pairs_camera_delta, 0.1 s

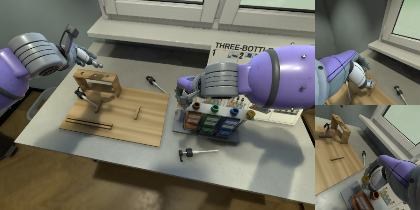R 91 -11 524, 0 59 81, -30 -77 57, 16, tips 15 31 124, 24 64 125, 6 61 125, -11 43 55. L -220 -154 517, 46 12 88, 67 60 -43, 34, tips 15 -22 125, 24 -71 125, 7 -71 125, -10 -40 66. Base. Head 3 54. Camera 572, 0 -58 -81

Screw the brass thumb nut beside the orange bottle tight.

R: position x=-3 y=+1 z=-1 rotation rx=+0.5 ry=+17.0 rz=+22.6 grip=-15 thumb thumb_x=+4 thumb_y=+12 thumb_z=-4 index index_x=-1 index_y=-8 index_z=-2 middle middle_x=+0 middle_y=-6 middle_z=-3 ring ring_x=+0 ring_y=+0 ring_z=+0 | L: position x=+0 y=-1 z=-1 rotation rx=+0.1 ry=+0.0 rz=+0.0 grip=+1 thumb thumb_x=+0 thumb_y=+0 thumb_z=+0 index index_x=+0 index_y=+0 index_z=+0 ring ring_x=+0 ring_y=+0 ring_z=+0 | base forward=+0 left=+0 turn_left=+0.0 | head pan=-0.1 tilt=-0.1
